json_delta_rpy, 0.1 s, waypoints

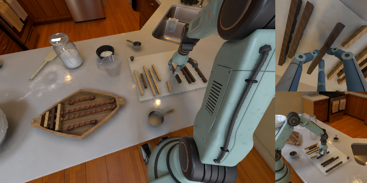R 426 -186 59, 1 -1 -100, 6 100 -1, 24, tips 0 -12 148, 20 13 147, -20 13 147. Base. Camera 38 190 596, 49 -15 -86, -30 -96 0

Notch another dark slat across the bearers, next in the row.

{"arm": {"position": {"x": -7.4, "y": 61.1, "z": 36.4}, "rotation": {"roll": 0.2, "pitch": 0.8, "yaw": -0.5}, "grip": 0.06, "thumb": {"thumb_x": 0.0, "thumb_y": 11.2, "thumb_z": -5.5}, "index": {"index_x": -3.8, "index_y": -8.0, "index_z": -2.3}, "middle": {"middle_x": 3.0, "middle_y": -7.9, "middle_z": -2.4}}, "base": {"forward": -0.1, "left": -0.2, "turn_left": 0.0}}
